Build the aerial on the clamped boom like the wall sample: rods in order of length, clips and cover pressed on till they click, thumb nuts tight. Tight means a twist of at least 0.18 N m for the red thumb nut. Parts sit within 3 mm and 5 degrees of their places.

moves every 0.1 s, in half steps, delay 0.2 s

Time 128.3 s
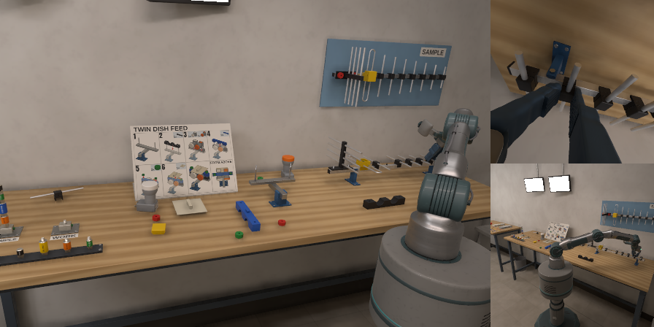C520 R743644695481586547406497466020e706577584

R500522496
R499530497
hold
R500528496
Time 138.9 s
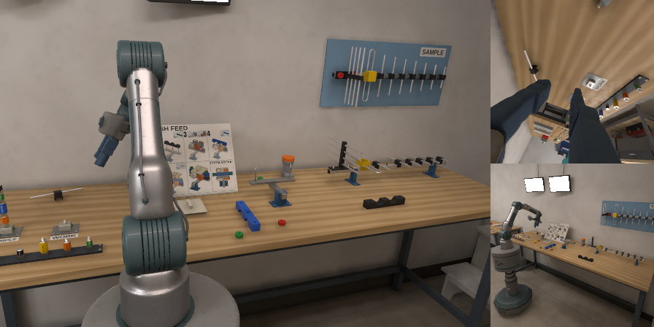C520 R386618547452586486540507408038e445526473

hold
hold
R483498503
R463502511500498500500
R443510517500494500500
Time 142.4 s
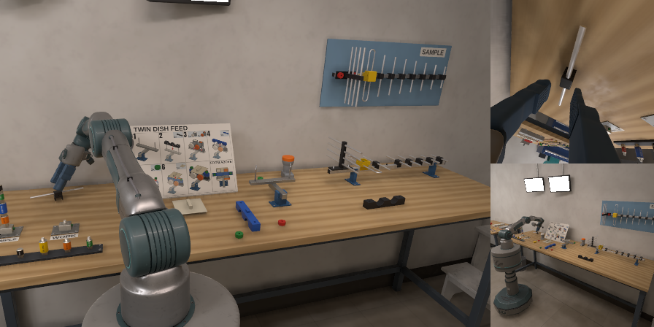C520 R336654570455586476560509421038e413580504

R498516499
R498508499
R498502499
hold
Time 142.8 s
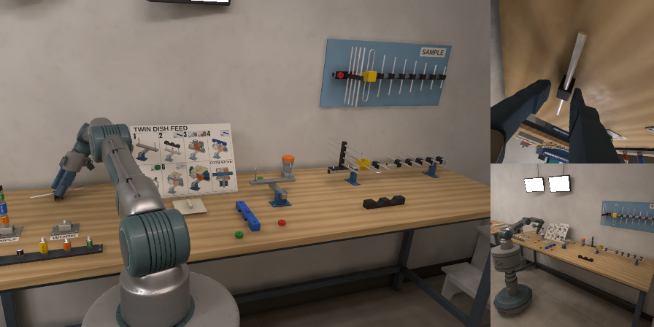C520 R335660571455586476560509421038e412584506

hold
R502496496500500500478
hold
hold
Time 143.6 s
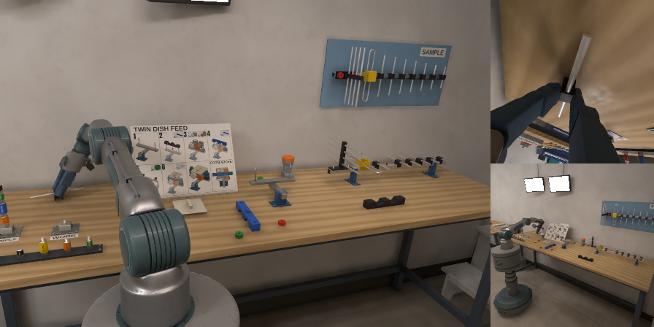C520 R335660571456586476560509421021e412586506

R502498494500500500504
hold
hold
hold
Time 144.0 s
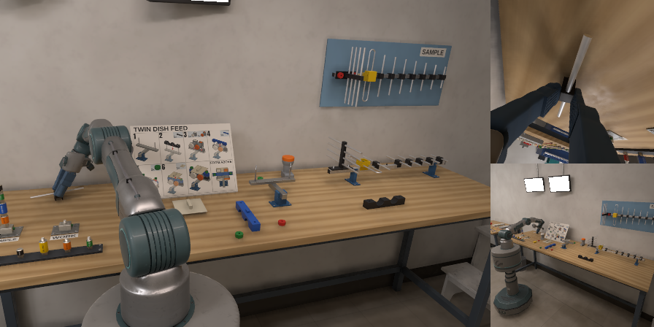C520 R335660571455586476560509421021e412586506

hold
R502478496500500500490
R505456493
R525446482500504500500
R548450469500510500500
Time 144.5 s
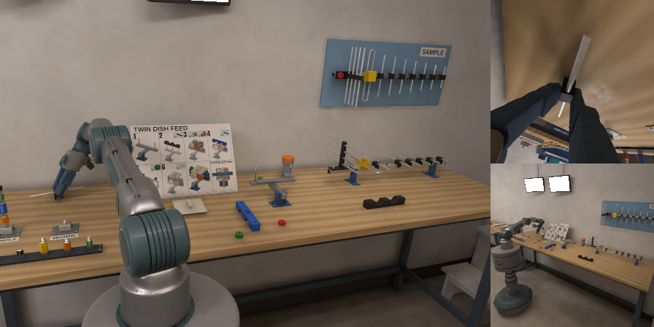C520 R335657571455586476560509421021e412586506

R571446469500516500500
R588446478499520497500
R597448488497522497500
R595450494497524497500
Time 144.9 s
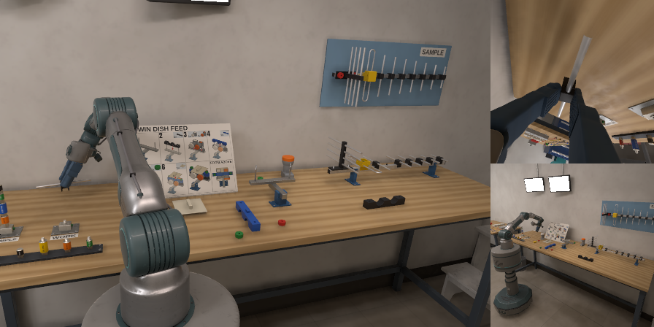C520 R347646566453586480552509415020e419564500

R598452498497528497500
R598454501498530498500
R599454504498532500500
R600454506496534500500
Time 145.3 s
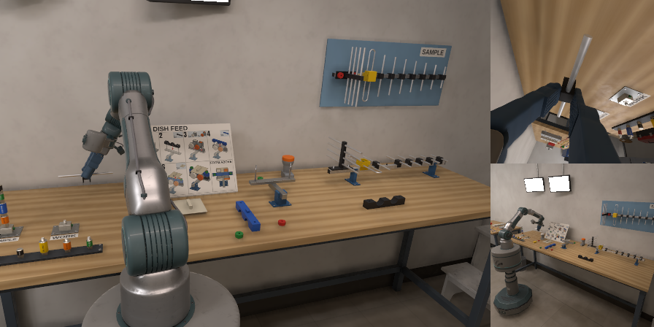C520 R368636565451586488534507406020e432545492

R600454509496534498500
R600456511498534498500
R598458512498534498500
R599458514498534498500
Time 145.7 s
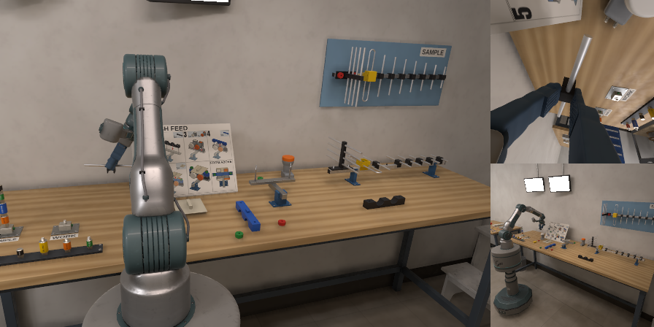C520 R390627567449586500509505401020e444534484

R601458517498532498500
R601460518498532500500
R601464519498530500500
R600464521498528499500
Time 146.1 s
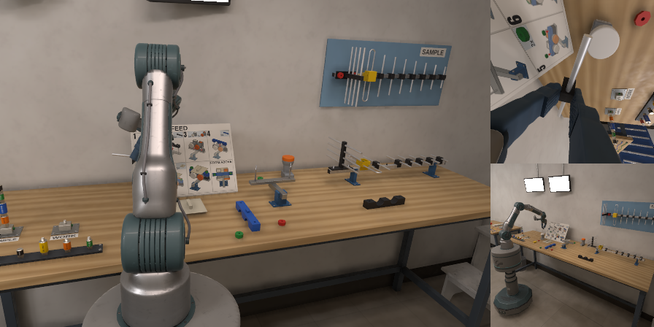C520 R412618571451586511484503401020e454527477

R600468528499526498500
R599472531499524498500
R586480533500520500500
R569488534500514500500
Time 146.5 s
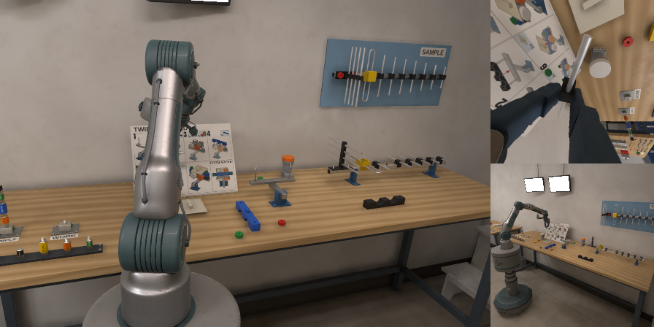C520 R434612577454587520463501407020e462525474

R545498531500510500500
R525504525
R512502514
R504498503502502499500
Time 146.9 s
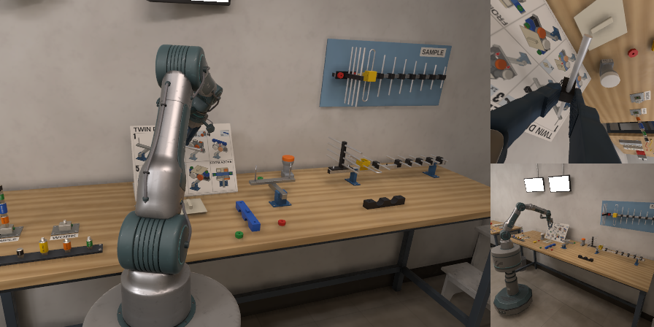C520 R447610584455587523454500411020e467527477

hold
hold
hold
hold
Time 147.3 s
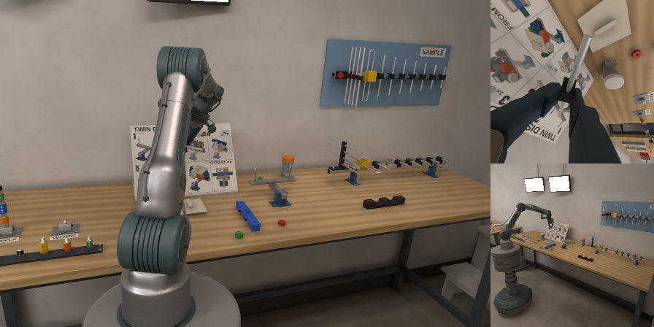C520 R448611586456587524453501412020e468528479

hold
R498496497
hold
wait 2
B500499500
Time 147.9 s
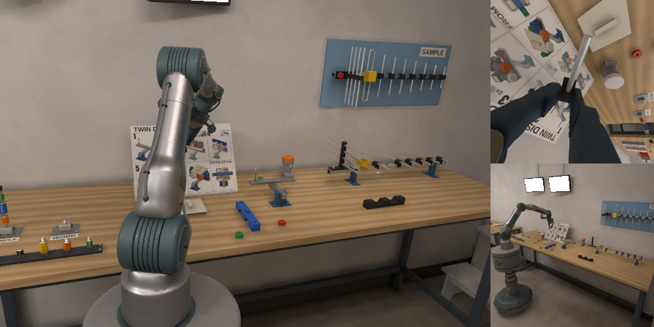C520 R448611586456587524453501412020e468528479

B498496500
B495490500
B492483500
B490476500
B488470501
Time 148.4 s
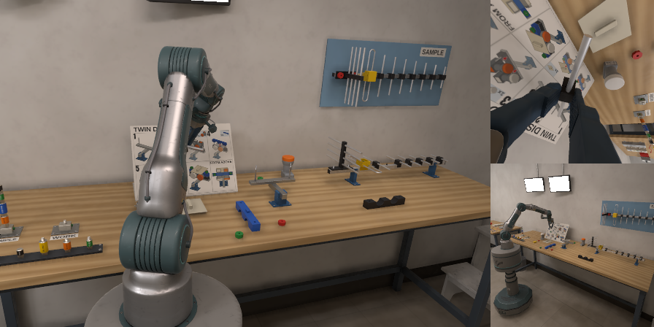C520 R450611586456587524453501412020e470528479

B485465501
B482460500
B480455500
B478450501
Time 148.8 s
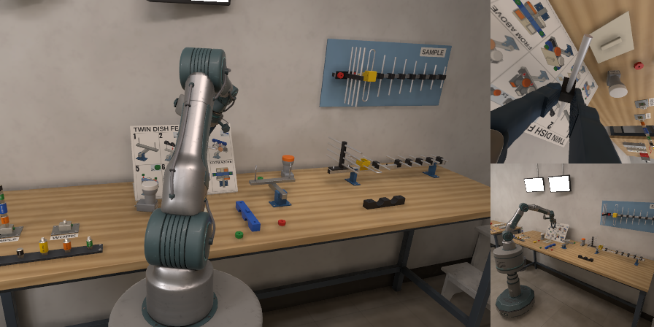C520 R463611591456587524454501411020e482528484

B477446501
B475443500
B474440500
B473437501
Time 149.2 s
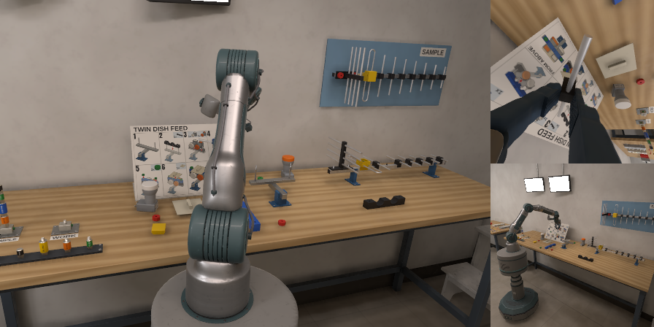C520 R484611599456587524454501411020e504528492

B472435501
B471434501
B471434501
B471434501
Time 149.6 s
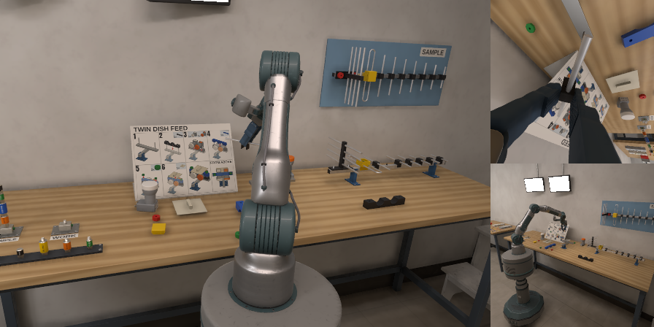C520 R512611609456587524454501411020e532528502

B472435500
B472436500
B473437501
B474440501
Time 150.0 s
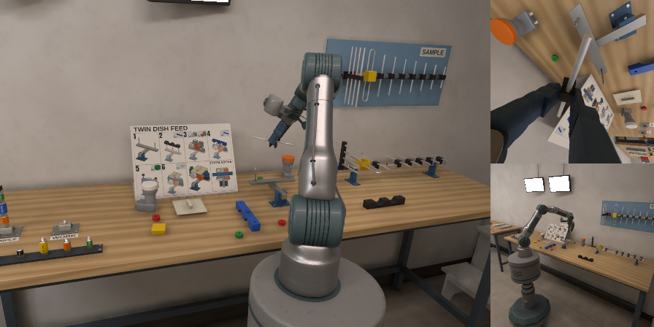C520 R541611620456587524454501411020e561528513

B475443501
B477447500
B479451500
B481455501
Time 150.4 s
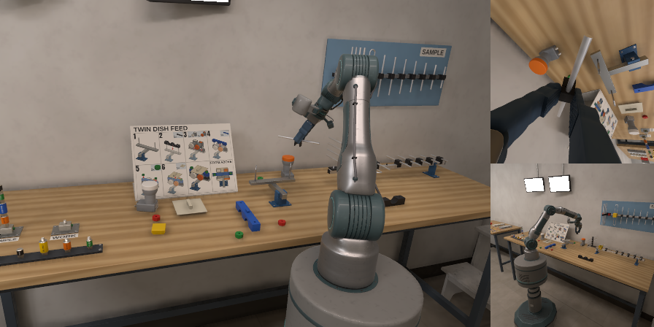C520 R568611630456587524454501411020e588528523

B483460501
B485466500
B487472500
B490477500
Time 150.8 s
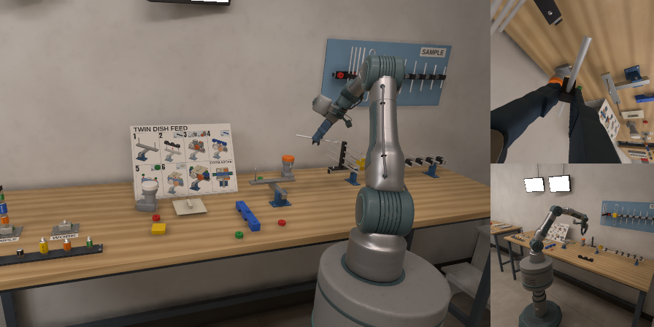C520 R588611637456587524454501411020e608528531

B493483500
B496490500
B498496500
hold
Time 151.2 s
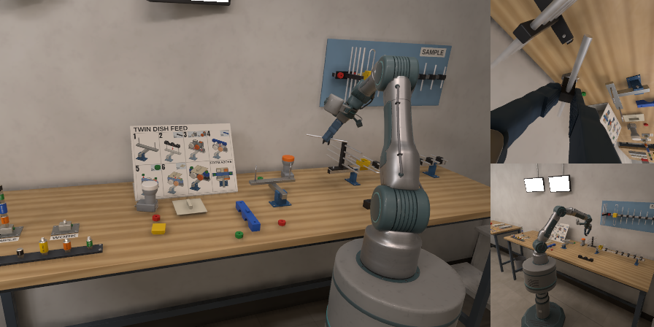C520 R598611641456587524454501411020e619528535

hold
hold
hold
R515484503500502500500
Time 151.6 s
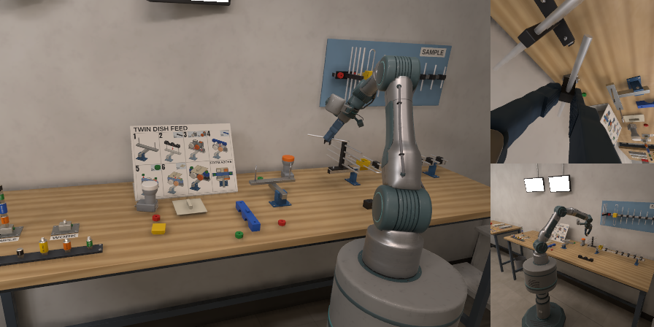C520 R599611642456587524454501411020e620528535

R531470510500504500500
R550458520500508500500
R564454527500512500500
R578454533500516500500
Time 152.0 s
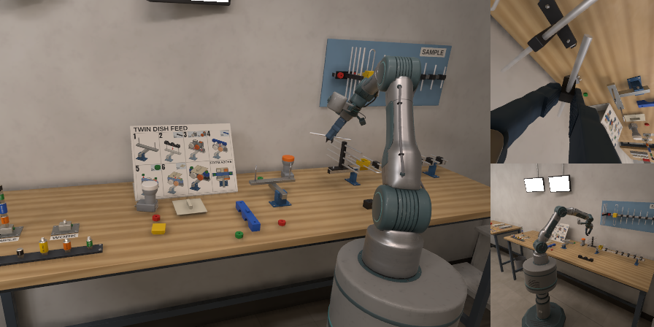C520 R602608643456587524453501412020e621528535

R587460538500520500500
R593468539500522500500
R595478541500524500500
R596488540501526502500
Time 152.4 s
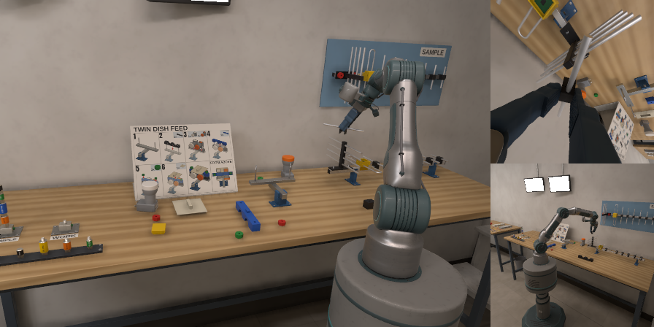C520 R619599651459587528443500418020e627532539

R595498541501526502500
R595510541500526500500
R592524542500528500500
R588538538501528501500
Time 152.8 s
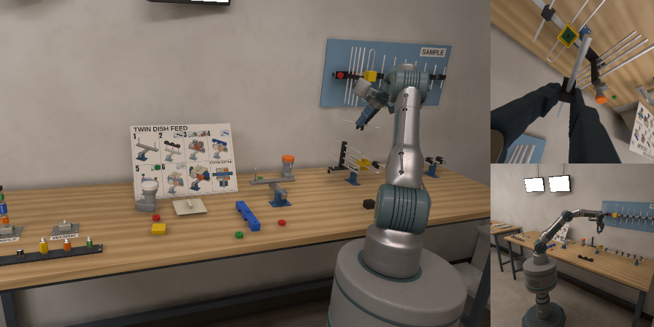C520 R640596660464587535429499430020e636540546

R583548533501526501500
R574560529500524500500
R567572528500524500500
R554584524502522501500
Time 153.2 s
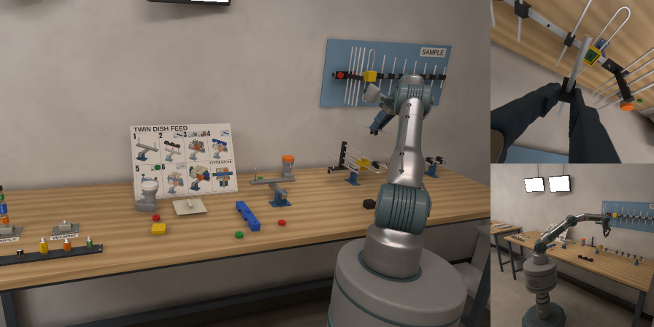C520 R660605669471587541416497445020e644551554

R544586517502520501500
R530578512500514500500
R519566506500510500500
R511548501501508498500
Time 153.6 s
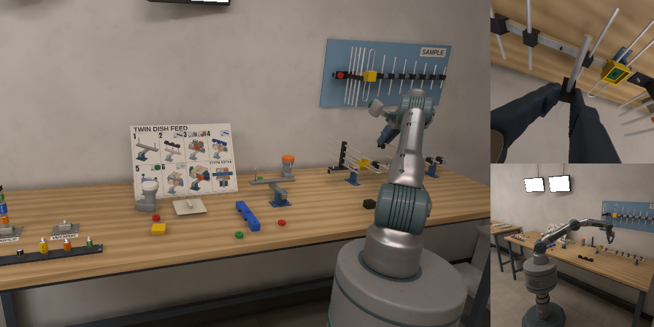C520 R672623675477586545409496460020e650560559

R505532498
R502512496
hold
hold
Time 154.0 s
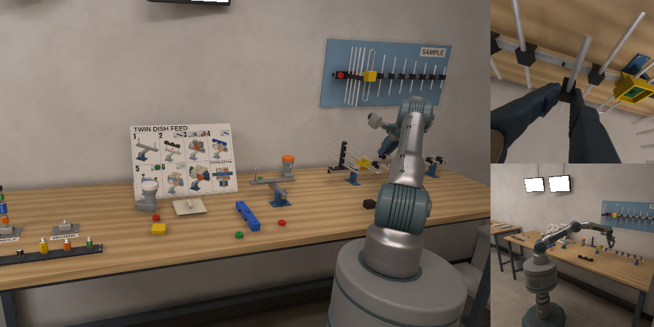C520 R675635676480587546406496465020e651564560

hold
hold
R511504492
R520512485499502502500
R526514482
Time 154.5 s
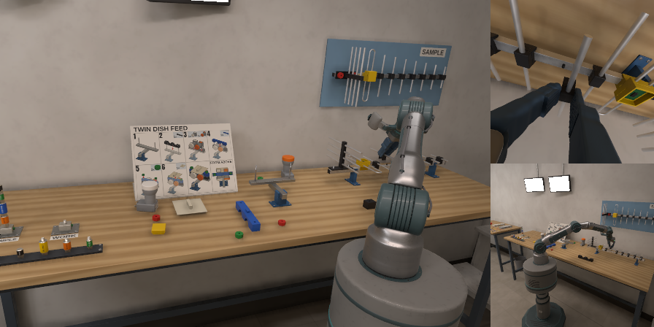C520 R676636676480587546406497465020e651564560

R526514484
R514512489
R503512495500502500500
R500514496
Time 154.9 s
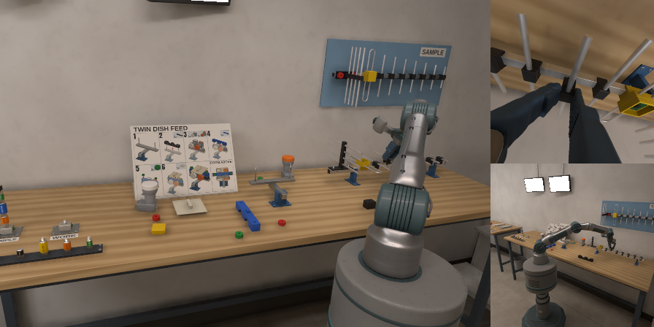C520 R681639674479587546406495466020e654565560

R500514496
R500514496
R499512497
R499506497
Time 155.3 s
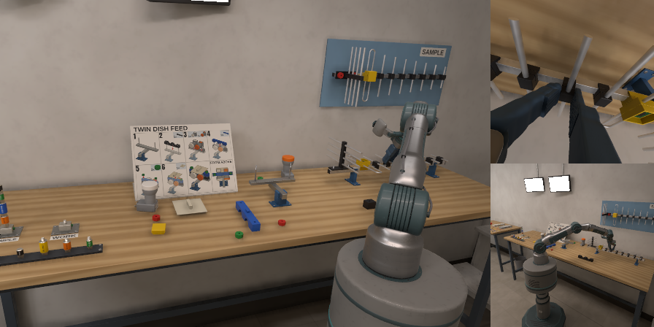C520 R681643673480587546406495467020e654565560

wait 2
R500508496
R499516497
R499522497
R499528497
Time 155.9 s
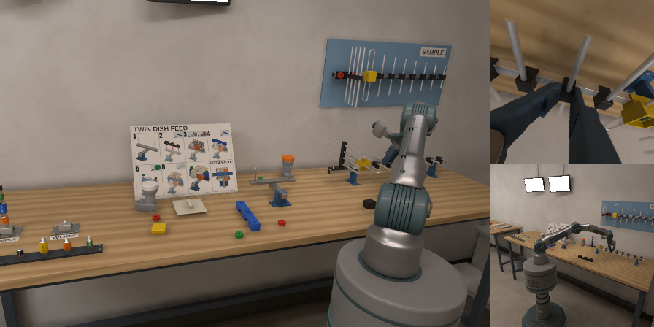C520 R681644673480586546406496467020e654566560

R499530497
R499528497
R499516497
R499506497
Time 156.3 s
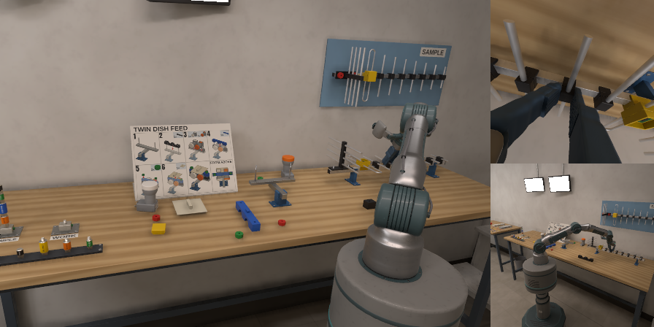C520 R681644673480586547406497467020e654567560

R499498497
R497494496
R497492496
hold
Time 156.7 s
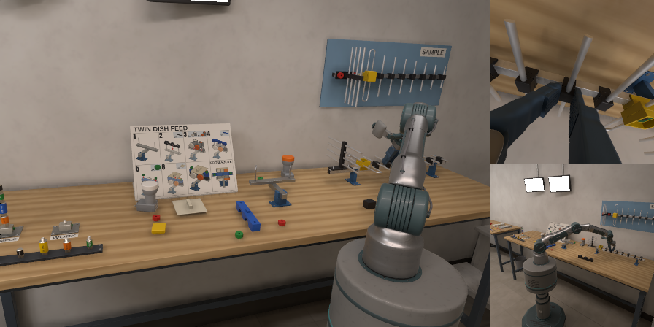C520 R681644673480587546406496467020e654566560

hold
R500492496501500503513
hold
R500492496500500500500
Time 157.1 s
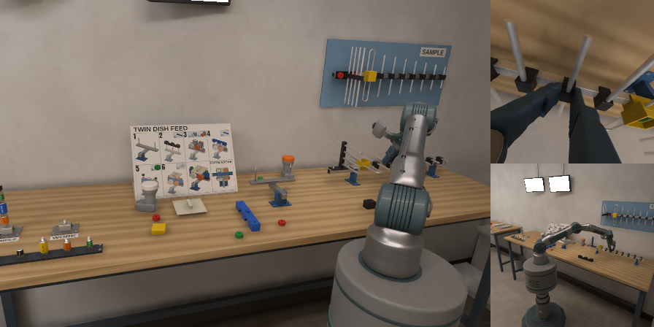C520 R681644673480587546406496467020e654566560

hold
hold
hold
hold
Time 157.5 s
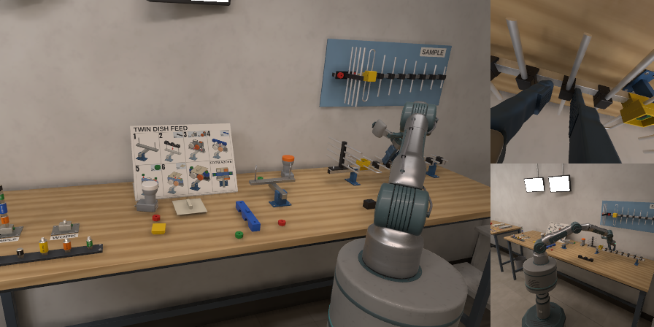C520 R681643673480587546406496466034e654565560

hold
R497494496
R495486496
R494468495
R491452491500500500525
R477438480
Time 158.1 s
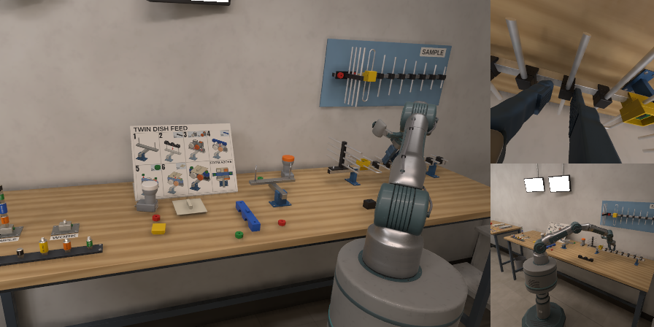C520 R681643673480587546406496467034e654565560

R457430466
R438426454
R429428450
R424434446
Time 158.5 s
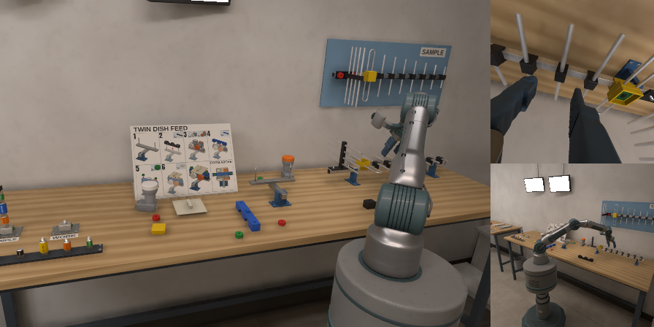C520 R676631670480587546406496467059e650555555

R420442445
R416452443
R412458442
R411466441497500501500
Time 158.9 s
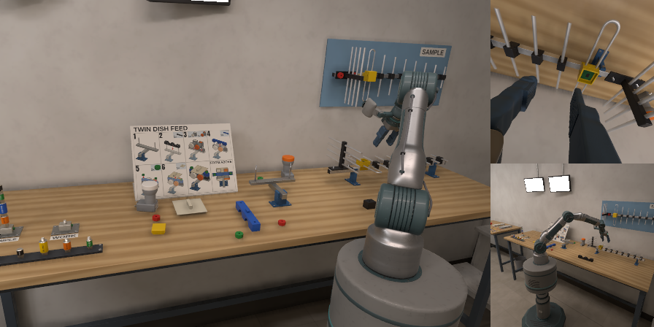C520 R659617659480586546406496467059e639537542

R409472440
R407478439497502501500
R407482439498502499500
R405486438
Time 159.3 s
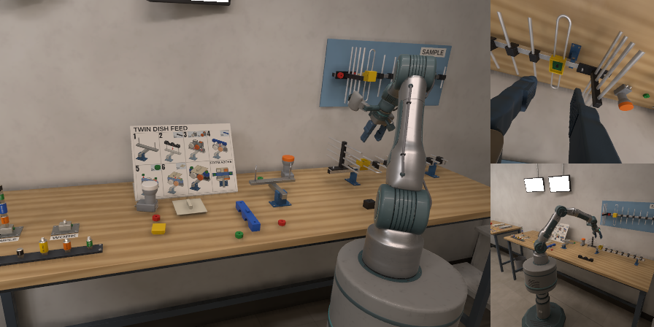C520 R639610647480587546406496467059e629525529

R404490440497500501500
R406496439496502500500
R406500441
R404502440497502501500
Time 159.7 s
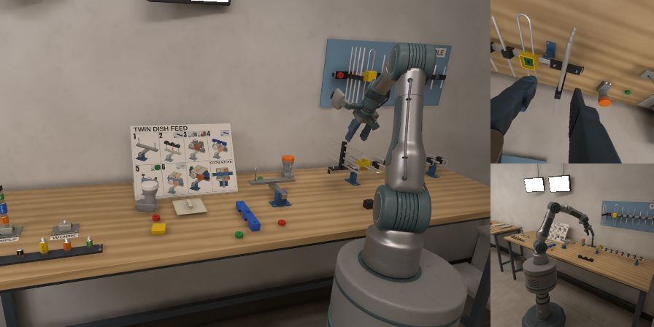C520 R619608634482587545405497469059e620518516

R404504439496502500500
R406506440
R406508440498500499500
R406510441498502499500
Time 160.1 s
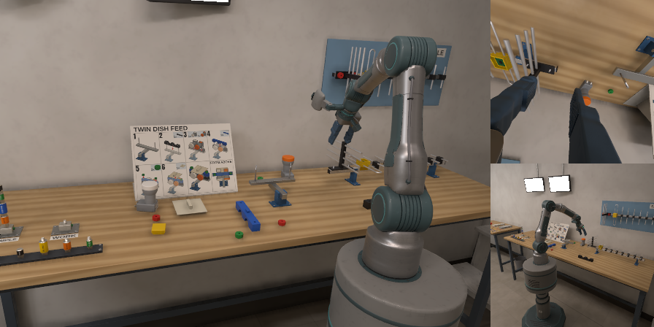C520 R598609621484589543404497471059e614514506

R405512440496502500500
R405516440496502500500
R405518440496502500500
R405518440497502501500
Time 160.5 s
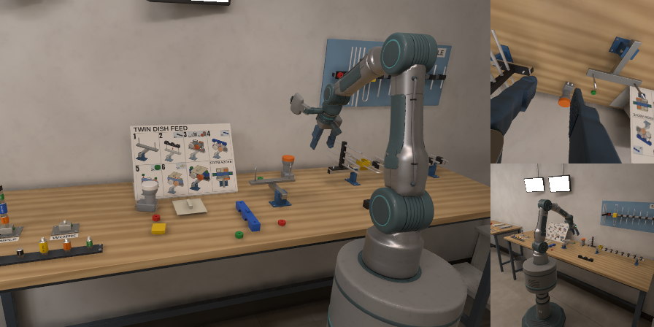C520 R577611609486590542404498472059e610513499

R406520442497502501500
R407520440496502501500
R407522441496502501500
R406524441496502501500
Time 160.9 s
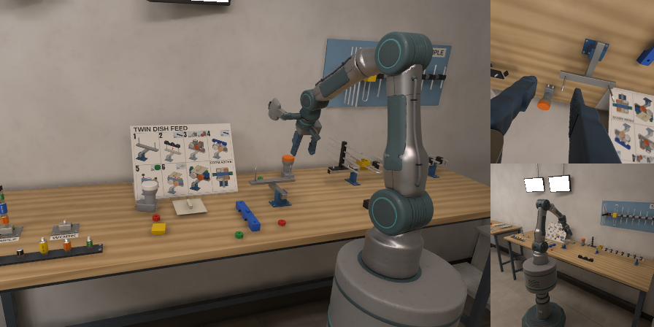C520 R557616597487590541403498475059e605513497

R408524443496502501500
R407524443496502501500
R408526442496502501500
R410528441497502501500
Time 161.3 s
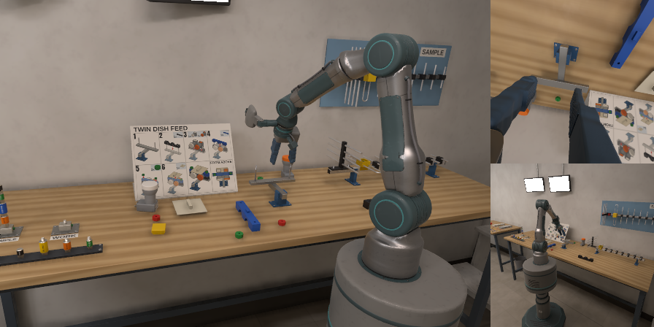C520 R536621584489592539403499477059e598514498

R409526442497502501500
R409526442496502501500
R409528443496502501500
R411528443496502499500
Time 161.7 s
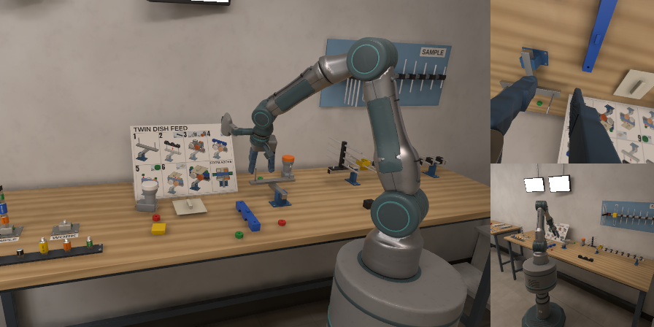C520 R516627572491592537402499479059e586517500

R411528442
R412528442498502501500
R411528443496502501500
R411528443496502501500
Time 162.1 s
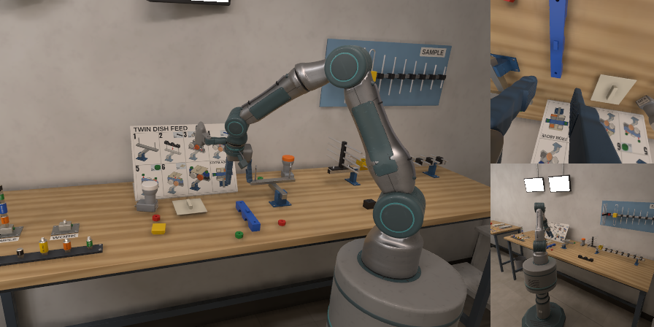C520 R496634560493593535402500481059e572523500

R413528442
R413526441498502501500
R413526442
R412526444498500502500
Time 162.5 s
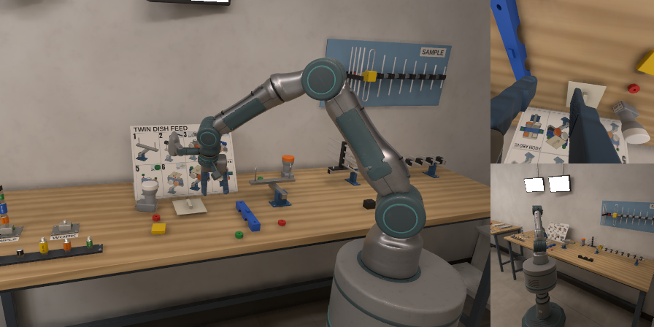C520 R476641548494594534402500483059e557532498

R414524443498500502500
R414522441498502502500
R416520440
R427516447498500502500
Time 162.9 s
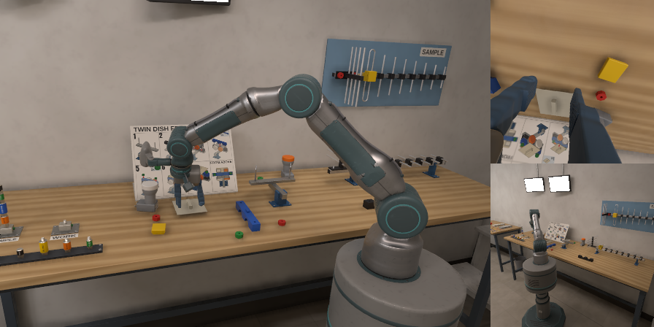C520 R456647535495595532401500484059e542543494

R441510456
R459504470
R471502478
R488500490
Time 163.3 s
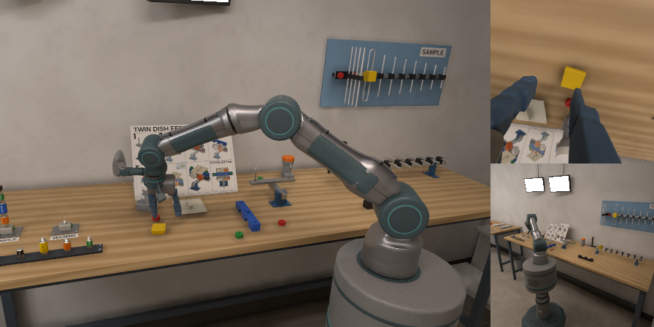C520 R439651524496595531401500485059e531557490

R498498498
R502494500500500500500
hold
R504498499
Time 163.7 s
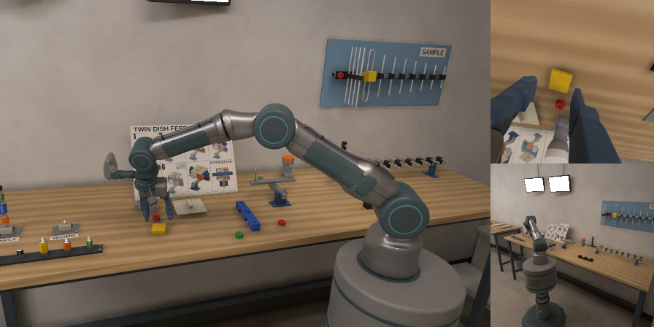C520 R435652521495595531401500485059e528561489

hold
R504498501
R502506509
R505514517
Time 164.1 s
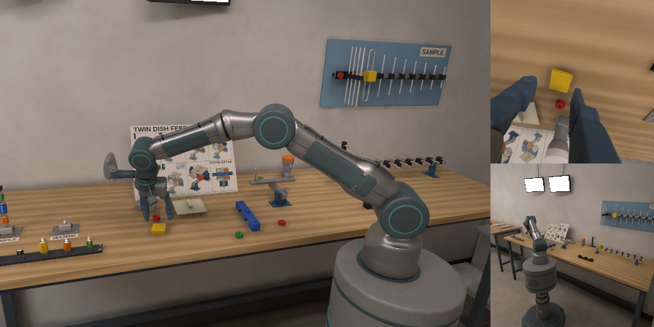C520 R435652521495595531401500485059e528561489

R506520522498502500500
R504520521
R504524513
R504526503
